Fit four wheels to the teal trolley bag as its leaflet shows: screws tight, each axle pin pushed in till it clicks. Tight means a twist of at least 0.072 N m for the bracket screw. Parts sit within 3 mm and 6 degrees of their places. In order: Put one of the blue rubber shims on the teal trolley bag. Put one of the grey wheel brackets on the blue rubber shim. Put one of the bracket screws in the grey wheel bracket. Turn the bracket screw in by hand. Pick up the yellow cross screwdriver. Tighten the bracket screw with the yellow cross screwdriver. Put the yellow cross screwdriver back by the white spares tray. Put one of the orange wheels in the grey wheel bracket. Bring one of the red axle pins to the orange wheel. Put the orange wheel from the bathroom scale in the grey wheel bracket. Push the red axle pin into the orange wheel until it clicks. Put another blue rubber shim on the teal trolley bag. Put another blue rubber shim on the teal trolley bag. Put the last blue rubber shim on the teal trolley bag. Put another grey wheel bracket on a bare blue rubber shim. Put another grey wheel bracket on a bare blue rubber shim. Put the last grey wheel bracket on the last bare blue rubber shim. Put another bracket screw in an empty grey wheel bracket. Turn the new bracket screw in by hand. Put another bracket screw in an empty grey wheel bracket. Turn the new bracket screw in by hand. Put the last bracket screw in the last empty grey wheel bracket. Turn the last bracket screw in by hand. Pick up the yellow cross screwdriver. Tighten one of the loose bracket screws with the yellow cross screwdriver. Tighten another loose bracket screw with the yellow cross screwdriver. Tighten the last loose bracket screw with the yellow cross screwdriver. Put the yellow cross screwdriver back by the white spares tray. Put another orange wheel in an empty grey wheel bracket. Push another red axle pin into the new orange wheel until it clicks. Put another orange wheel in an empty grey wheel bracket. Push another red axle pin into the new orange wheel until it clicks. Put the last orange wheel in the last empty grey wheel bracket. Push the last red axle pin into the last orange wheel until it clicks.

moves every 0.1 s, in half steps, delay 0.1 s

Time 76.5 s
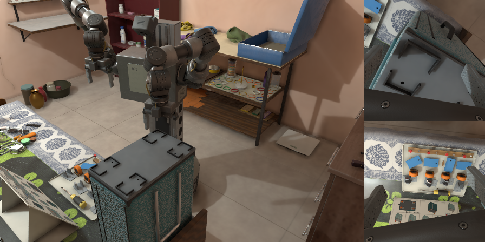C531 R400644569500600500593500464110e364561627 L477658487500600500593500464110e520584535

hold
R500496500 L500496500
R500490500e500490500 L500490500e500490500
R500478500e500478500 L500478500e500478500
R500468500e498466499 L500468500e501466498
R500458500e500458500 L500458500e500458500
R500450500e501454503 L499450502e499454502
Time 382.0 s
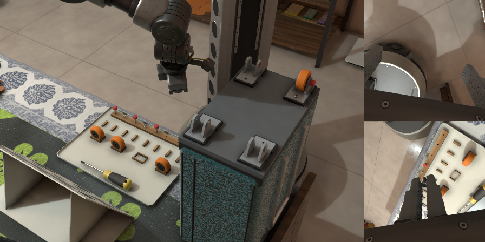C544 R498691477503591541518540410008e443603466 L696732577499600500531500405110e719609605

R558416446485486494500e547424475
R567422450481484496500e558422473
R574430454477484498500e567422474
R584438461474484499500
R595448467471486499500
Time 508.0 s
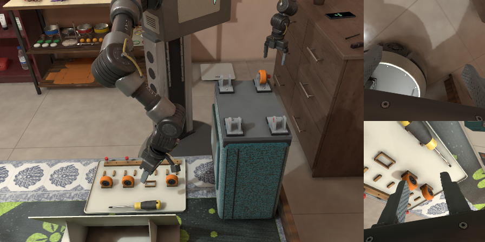C538 R458723453461592506463491407044e449614460 L617714657499600500563500423110e628591691

R497558486510462504500e528554517
R496552491509466505500e522552517
R497546493507470506500e522546517
R498538494506476504500
R499530498505482502500
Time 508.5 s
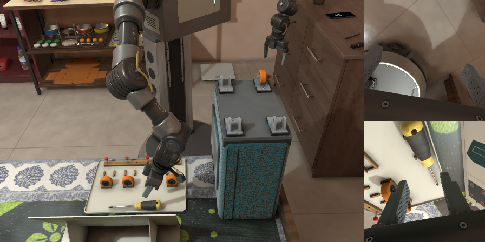C538 R457737450456590501495499400044e455626464 L617714657499600500563500423110e627591691

R500518500503490501500
hold
hold
hold
R497526499
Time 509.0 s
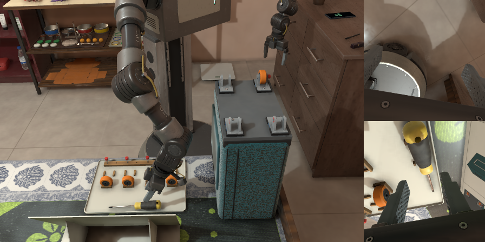C538 R457740450455589500499500400044e457628465 L617714657499600500563500423110e628591691

R497552497
R497566499501500502500e528564536
R502560499e528562538
R499546503e524546531
R500530500
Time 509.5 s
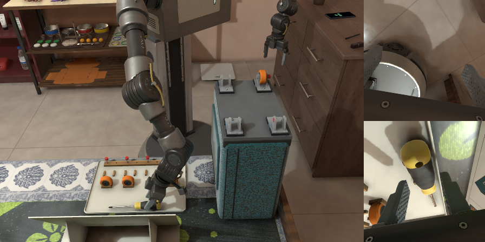C538 R457753450454589501499500400044e463640473 L617714657499600500563500423110e628591691

R500516500
hold
hold
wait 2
R500500500500500500460
R500500500500500500460
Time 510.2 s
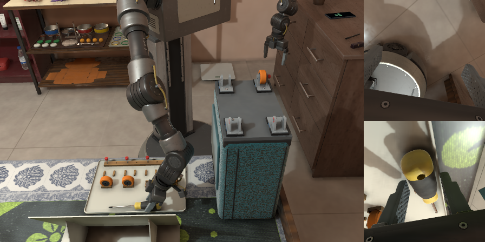C538 R457755450455589500499500400043e464642474 L617714657499600500563500423110e628591691

R500500500500500500460
R498500501500500500463
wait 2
R500496500
R500476500
R500454500502498499500
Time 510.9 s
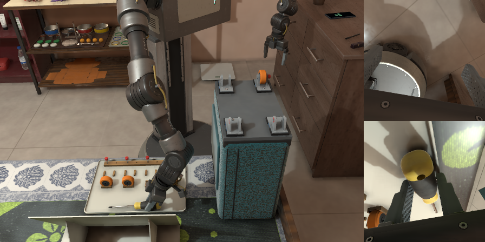C538 R457753450454589500499500400033e463641473 L617714657499600500563500423110e628591691

R505436507509494496500
R509426516519488492500
R515418526526482489500
R519412536529478486500
R524410542531476485500
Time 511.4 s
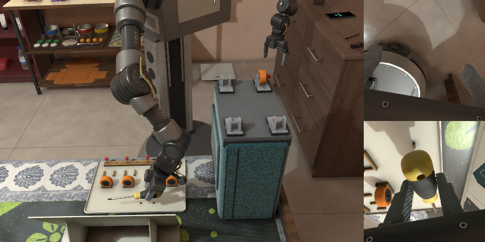C538 R459737454460591507509512401033e451624463 L617714657499600500563500423110e628591691

R524410544529476486500
R528412547529474486500
R530412548529474486500e479434485
R529410551529474486500e488432486
R531410550529474486500e489436489
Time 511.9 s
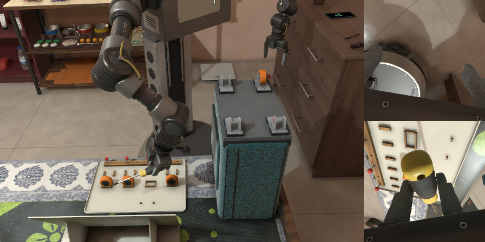C538 R466715465469593521534532411033e444608459 L617714657499600500563500423110e628591691

R531412550529474486500e498436490
R531412550528472484500e499438492
R534408551526472485500e498442496
R535406553526472485500e503440497 Le505496496
R536408552528472484500e512434497
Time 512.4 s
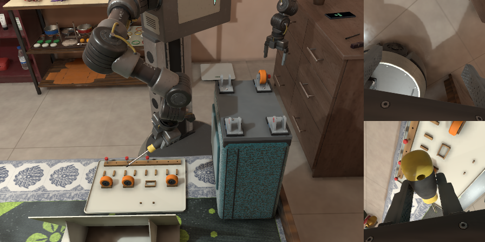C538 R473692477474590535558543431033e442592457 L617714657499600500563500423110e628591691

R536410552526474485500e511442500
R541406552526474483500e510450503
R541404552526472483500e514442503
R543404552527472482500e524434505
R545402553527472482500e525438507
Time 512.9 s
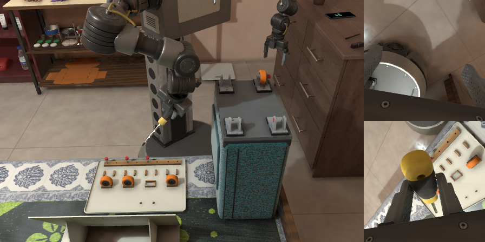C538 R483669490477585547578545457033e445577458 L617714657499600500563500423110e628591691

R547402552526474483500e523448508
R547400552526474483500
R549400551526474483500
R551402551525474481500
R556402546525476481500
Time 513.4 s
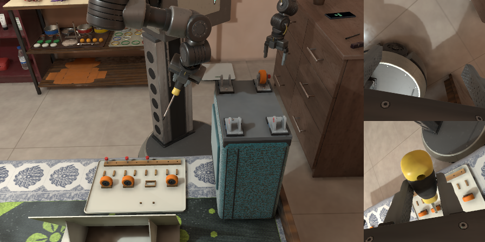C538 R496642504477576560592537488033e451565460 L617714657499600500563500423110e628591691

R557402544526476483500
R562402540526476483500
R564406535524478484500
R571408527524480484500
R578416516524482486500e572448533
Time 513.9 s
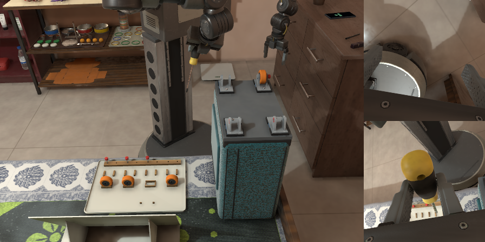C538 R511618514474567570596523514033e463555464 L617714657499600500563500423110e628591691

R587432495524482486500e588428553
R593454473524482484500e602420571
R585488448522484485500e604442570
R567518432520486485500e593480553
R541536431517490489500e566516523
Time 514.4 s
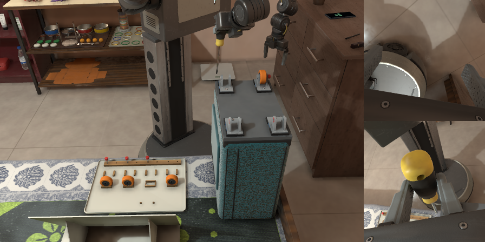C538 R531609508471556578595508530033e488541479 L617714657499600500563500423110e628591691

R521540446511492491500e539532501
R507528469507496495500
hold
R498502501
hold
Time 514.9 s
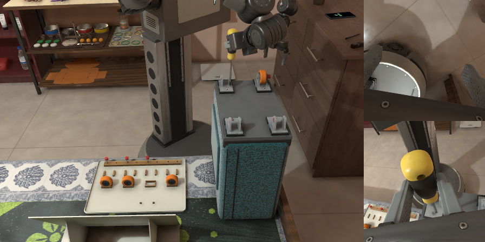C538 R535614499470551580594501535033e493545479 L617714657499600500563500423110e628591691

hold
hold
hold
R500500500
hold
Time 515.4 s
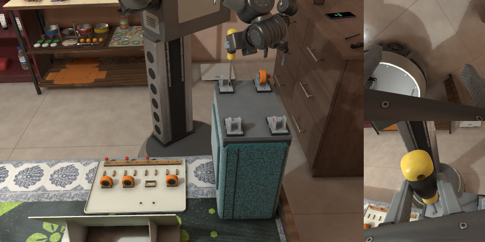C538 R535615499470552580594501534033e493545479 L617714657499600500563500423110e628591691

hold
R490510502500506500500
R482518503500512500500
R484520502500512500500
R491516499e477510481
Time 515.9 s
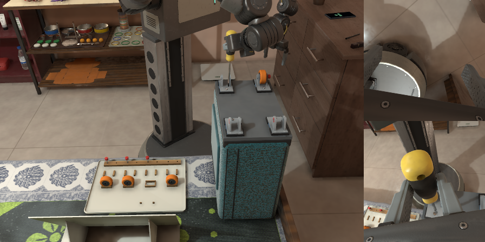C538 R532618499475552582596501529033e487548475 L617714657499600500563500423110e628591691

R500510500500502500500e487506490
R503506501500506500500
R501504502500516500500
R498504501500528500500
R499504498501536497500
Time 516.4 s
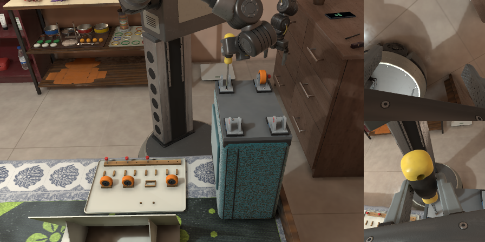C538 R533619500481552583598501522033e480551470 L617714657499600500563500423110e628591691

R498504496501540497500
R499504498500542500500
R501504497500542500500
R501504497500542500500
R499504498500542500500
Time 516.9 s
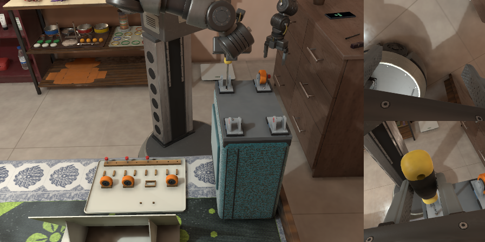C538 R533619499512551585599500486033e456563461 L617714657499600500563500423110e628591691

R499504498500542500500
R501504497501540502500
R501502497501516502500
R499500498499494503500 L500500500
R500496500499488503500
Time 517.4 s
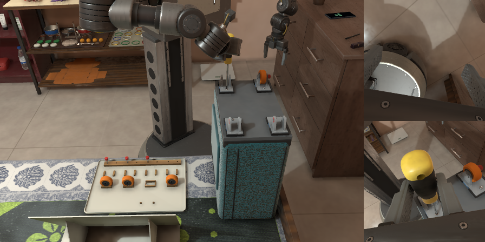C538 R532619499530551581594499466033e445569460 L617714657500600500563500423110e628591691

R502488499
R507480495
R511476489
R510484492
hold
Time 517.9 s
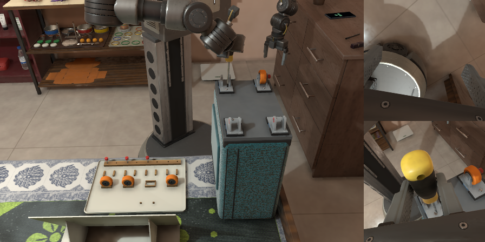C538 R534615498526552582595500470033e448566460 L617714657499600500563500423110e628591691

hold
hold
hold
R499500498
R504500494
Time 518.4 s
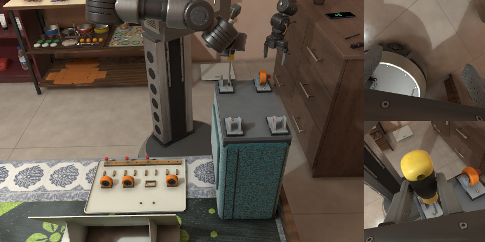C538 R534615498526552582595500470033e448566460 L617714657499600500563500423110e628591691

R520498475500510500500
R538496450500522500500
R551498429500532500500
R557500418500538500500
R561500412500540500500
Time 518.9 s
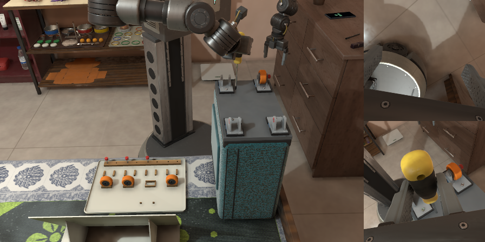C538 R542614487538552577589501455033e450568459 L617714657499600500563500423110e628591691

R563498410500540500500
R563498410498540501500
R561496410497540499500
R559496411499538498500
R553496418499536498500
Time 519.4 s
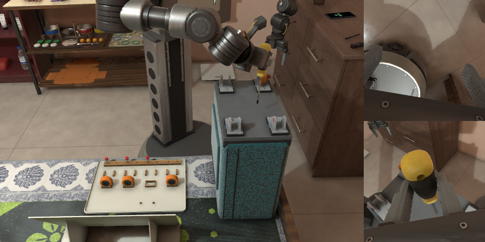C538 R558614464561552559569500428033e455572459 L617714657499600500563500423110e628591691

R544502432499530498500
R533504448497524499500
R517504472498514501500
R507500491500506500500
hold
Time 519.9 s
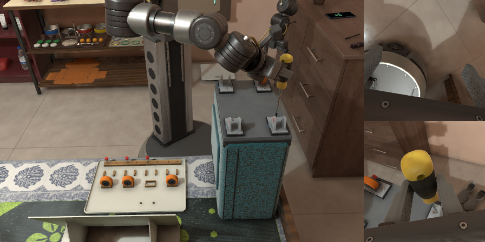C538 R566615451572553546554500416033e459574459 L617714657499600500563500423110e628591691

hold
hold
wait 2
R499498503
hold
hold
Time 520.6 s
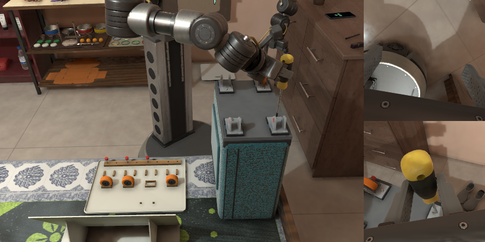C538 R566614452572552546554500416033e459574459 L617714657499600500563500423110e628591691

hold
R500510511
R499520518501498497500
R500520515
R500514504501500497500
R500510500502502499500
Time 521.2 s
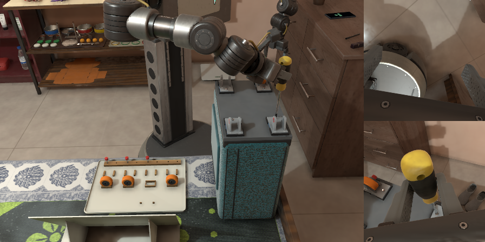C538 R566618454572551546554500416033e458577458 L617714657499600500563500423110e628591691

R500508500500506500500
R500506500500516500500
R500506500500528500500
R499506498502536499500
R499506498502540499500
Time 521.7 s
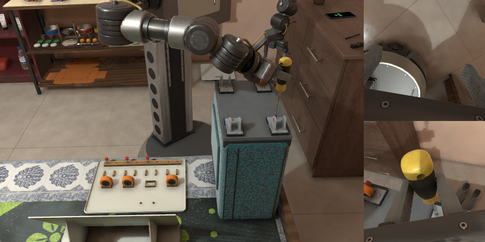C538 R566618454581550531537498407033e451579458 L617714657499600500563500423110e628591691

R499506498503540501500
R499506498503542501500
R499506498503542501500
R499506498503542501500
R499506498503542501500
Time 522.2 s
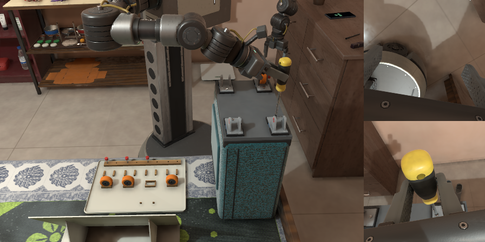C538 R566618454587550504506498400033e443581458 L617714657499600500563500423110e628591691

R499506498504538500500
R497504499504516500500
R498502501503492503500
R500498500503486501500
R499490498
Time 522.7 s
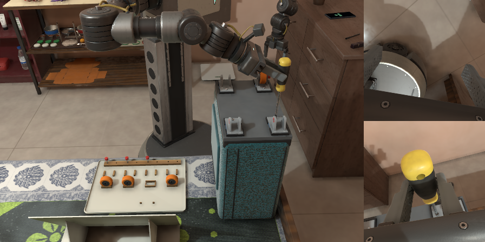C538 R566618454587550498498499400033e443581458 L617714657499600500563500423110e628591691

R495482493
R492474486
R493482488
hold
hold
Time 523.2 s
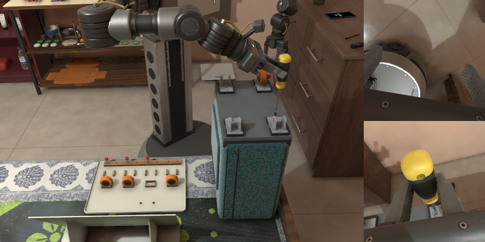C538 R565615452587550498498500400033e442580458 L617714657499600500563500423110e628591691

hold
hold
R492488507500490500500
R484478515500478500500
R475474519500472500500
R467476520500468500500
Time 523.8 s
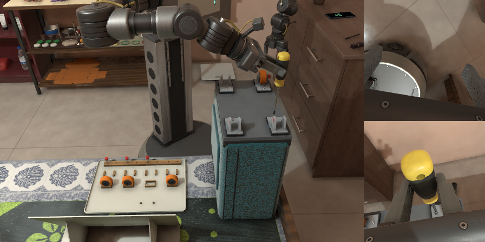C538 R563612454586550506507500400033e440578458 L617714657499600500563500423110e628591691

R462476518499464498500
R458478513499462498500
R452482509500462500500
R450486503500462500500
R450488499498462501500
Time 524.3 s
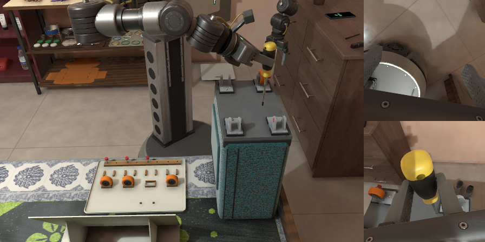C538 R551606457580550535541499409033e435576459 L617714657499600500563500423110e628591691

R452494494498462501500
R452500489498462501500
R453508485500462500500
R456514483501462502500
R464520485501466502500
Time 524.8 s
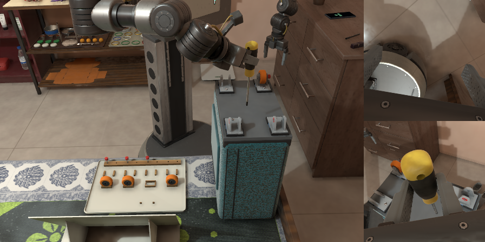C538 R540607455566550556566498424033e441570460 L617714657499600500563500423110e628591691

R472522485501468502500
R478526489501474502500
R486528493499478503500
R490528497499484503500
R496518500501490502500
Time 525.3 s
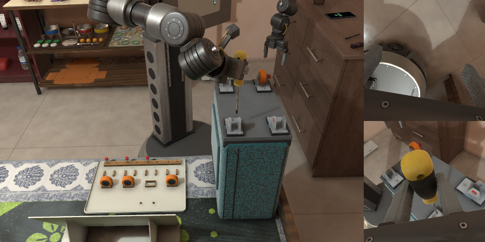C538 R534613452549550571582500443033e453565460 L617714657499600500563500423110e628591691

hold
hold
hold
R495508509498500501500
R493518516
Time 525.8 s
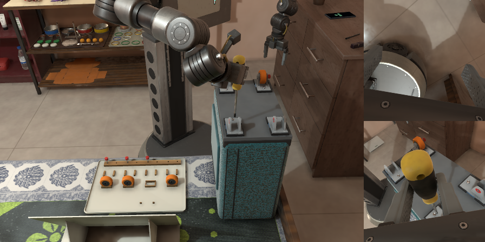C538 R534615453548551572583500444033e454565460 L617714657499600500563500423110e628591691

R493520514
R496516506
R500510500500502500500
R502506499500506500500
R500504500498518501500
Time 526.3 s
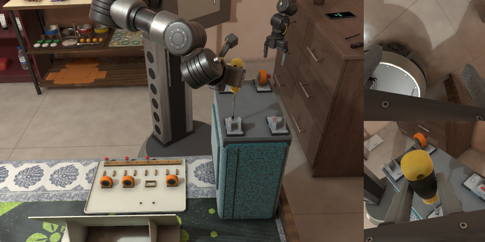C538 R533618454548551571583500444033e451567460 L617714657499600500563500423110e628591691

R500504500500528500500
R497504499499536498500
R498504496500538500500
R498504496500542500500
R501504497501542502500
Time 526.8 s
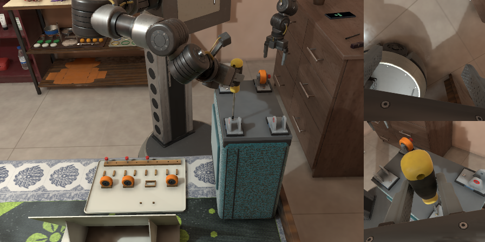C538 R533618455565551556566499425033e432576460 L617714657499600500563500423110e628591691

R499504498500542500500
R498504496503542501500
R498504496503544501500
R499504498503538501500
R499502498503516501500
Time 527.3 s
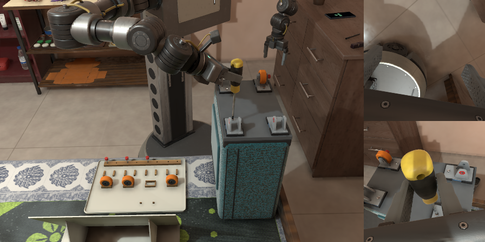C538 R533618454581551530536499407033e418582463 L617714657499600500563500423110e628591691

R499500498503492501500
R500496500503486501500
R500488500
R500480494
R498476486
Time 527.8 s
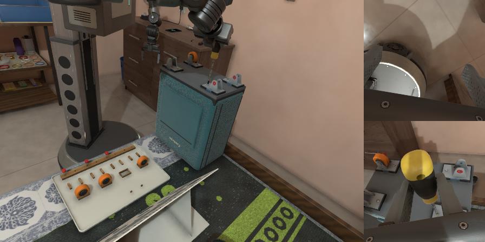C534 R538539441536551578591500458033e449503370 L460636647500600499599500487110e444513679

R509484488
hold
hold
R499498502
hold
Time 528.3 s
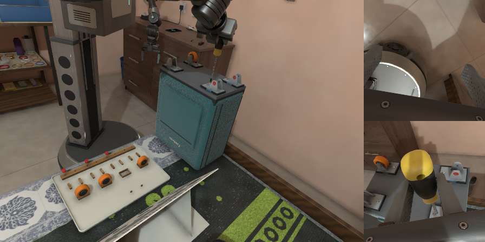C534 R540536440536551578591500458033e450502370 L460636647500600499599500487110e444513679

hold
R478492474
R456490448
R435510430497500501500
R429540428493500506500
